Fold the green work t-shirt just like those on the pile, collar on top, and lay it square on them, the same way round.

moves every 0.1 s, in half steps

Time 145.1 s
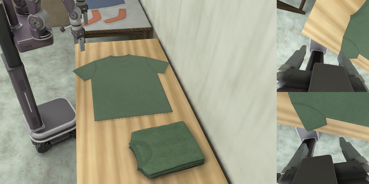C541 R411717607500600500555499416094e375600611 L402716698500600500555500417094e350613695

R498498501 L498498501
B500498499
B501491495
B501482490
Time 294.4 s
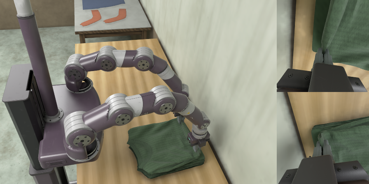C541 R584757437513599504405513470008e525655421 L569757486512599504405513470007e510654486

R523522508 L521522508
R514514505 L514514505
R506506503 L506506503
hold
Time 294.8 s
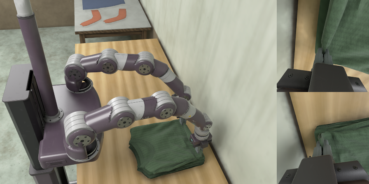C541 R588761439513599504405514470008e526662421 L573761487513599504405513470007e511661487

hold
L498498500500500498500
hold
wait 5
L500496500
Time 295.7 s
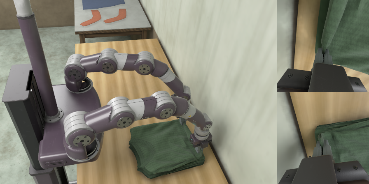C541 R588761439513599504406514470008e526662421 L573761487513599504406514470007e511660487

hold
L498498500
hold
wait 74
R498502500 L498502500500500502500
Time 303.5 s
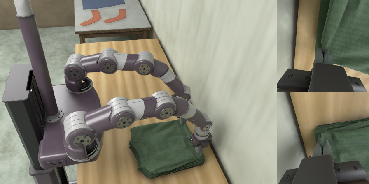C541 R588761439513599504406514470008e526662421 L573761487513599504406514470007e511660487

R498504500500500502500 L498506500500500504500
R498506500500500504500 L498506500500500504500
R498506500500500504512 L498504500500500504513
R502502502 L500502500500500500500
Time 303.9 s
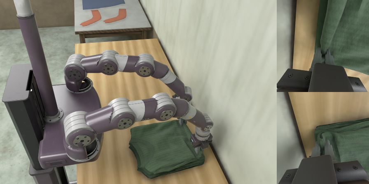C541 R588762439511599504405511470020e527665421 L573763487510599504405511470020e512664487

R504498502500502498514 L506498503500500496515
R508494503501502494500 L508496505501500494500
R512494505503500492515 L512494505503500492515
R514494505503500490500 L514494505503500490500
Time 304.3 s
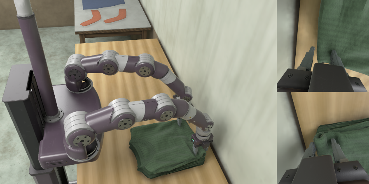C541 R590762440514599504405515471049e527666421 L575762488514599505406515470050e512664487

R512494503503500490500 L512494503503500490500
R506494503 L506494503
L500496500
hold
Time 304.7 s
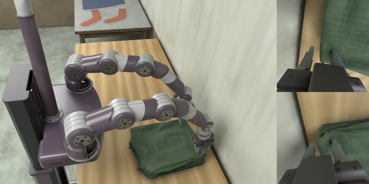C541 R592761440518598506406519471049e527665421 L577762488518598506406519470050e511663487

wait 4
R496498500 L496498502
hold
hold
hold
R496494500 L498494500
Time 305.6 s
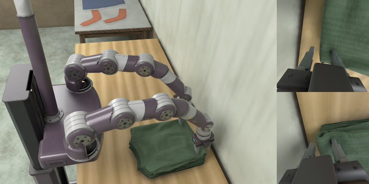C541 R592762440518598506406519471049e527665421 L577762488518598506406519470050e511663487

R496488500500500500503 L498488500
R496480500 L496480500
R496474500 L494476499500500500503
R494468497 L494470499
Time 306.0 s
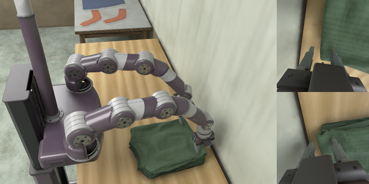C541 R592758440518598506406519471052e526661421 L577758488518598506406519470053e511660487

R492464497500500500503 L494464497
R492464497 L492462497
R492464497500500500504 L490464499500500500506
R488464495 L488464499500500502500
